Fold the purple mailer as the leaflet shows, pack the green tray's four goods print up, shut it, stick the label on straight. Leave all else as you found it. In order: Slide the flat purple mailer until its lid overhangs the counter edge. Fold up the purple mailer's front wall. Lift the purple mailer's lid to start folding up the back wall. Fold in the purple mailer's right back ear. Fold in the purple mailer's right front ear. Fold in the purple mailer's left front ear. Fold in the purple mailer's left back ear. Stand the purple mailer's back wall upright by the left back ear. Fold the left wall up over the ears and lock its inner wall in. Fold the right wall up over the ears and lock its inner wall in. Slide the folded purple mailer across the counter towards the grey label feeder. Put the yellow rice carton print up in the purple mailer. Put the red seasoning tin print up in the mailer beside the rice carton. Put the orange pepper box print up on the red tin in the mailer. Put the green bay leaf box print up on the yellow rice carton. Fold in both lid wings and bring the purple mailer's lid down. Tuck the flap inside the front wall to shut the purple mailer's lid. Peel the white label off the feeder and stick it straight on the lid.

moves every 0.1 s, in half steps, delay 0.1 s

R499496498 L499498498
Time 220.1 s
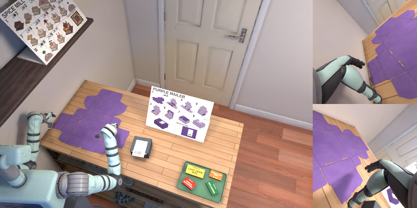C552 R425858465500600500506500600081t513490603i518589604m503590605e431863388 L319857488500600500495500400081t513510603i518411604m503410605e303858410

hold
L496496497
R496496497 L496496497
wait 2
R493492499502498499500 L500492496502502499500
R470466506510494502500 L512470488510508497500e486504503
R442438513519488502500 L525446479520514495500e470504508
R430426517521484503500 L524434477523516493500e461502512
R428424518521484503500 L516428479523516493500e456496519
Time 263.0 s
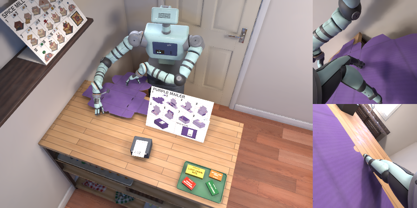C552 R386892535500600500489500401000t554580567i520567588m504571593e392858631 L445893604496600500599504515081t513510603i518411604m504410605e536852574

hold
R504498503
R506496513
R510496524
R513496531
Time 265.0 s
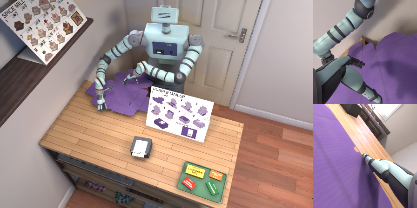C552 R390892545500600500489500401000t556580567i520567588m504571593e390859640 L441882594497600496600503502081t513511603i518411604m503409605e535843570

L464492409491534500500
R502496504t499500500 L465494410489534501500e470474511
L466496409489534501500e459462516
L470502417489530501500e448462526
L481524447492520502500e456484528
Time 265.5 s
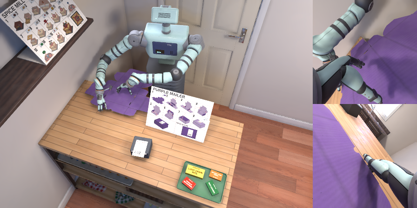C552 R390892545500600500489500401000t554580567i520567588m504571593e390859641 L430882568495599490595501470081t513511603i518411604m503410605e528834571

R503496501 L492542475496510502500e469502524
L500536491e482508518
L504524500e490508512
L504520504e492506511
L504516503e491506509
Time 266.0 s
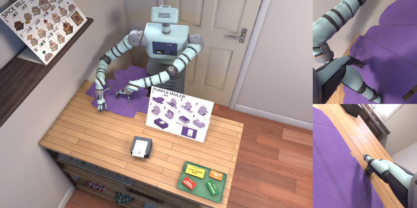C552 R390892545500600500489500401000t554580567i520567588m504571593e390859641 L428890562493599488593502464081t513511603i518411604m503410604e521833576

L504514503
Lm502501501
L503514501499502498500t502498501
Lm502500502
Lm502500502
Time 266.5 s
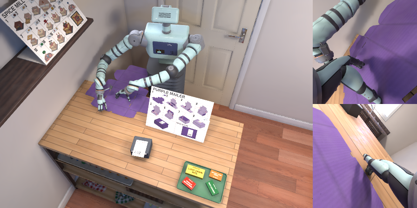C552 R390892545500600500489500401000t554580567i520567588m504571593e390859640 L428890562493599488593502464081t512512603i517411604m502410604e520833576

R499498498 Lt501497501
R495496485 L504512500m503500502
R490494471 L504508498498500496500
R492496470 L500508487491500500500t501497501i501500500e495492503
R497498472500498500500 L497508475484500503500e493490504
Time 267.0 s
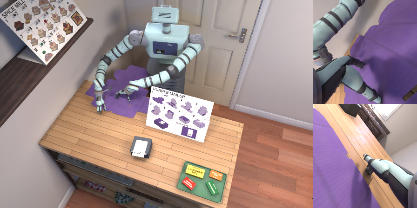C552 R389892541500600500489500401000t554580567i520567588m504571593e391859637 L428890561492599486593503464081t514511603i518411604m505410606e521833576

R500498473 L497508466480498505500
R500498473 L496508464480498505500t497496501i499500500m499503501
R499498471 L497508470484498503500t496496501i499500500m499504500
R499498476500498500500 L500508482490500503500t496495501
R500498487 L504508489495500503500t496495501m498505500
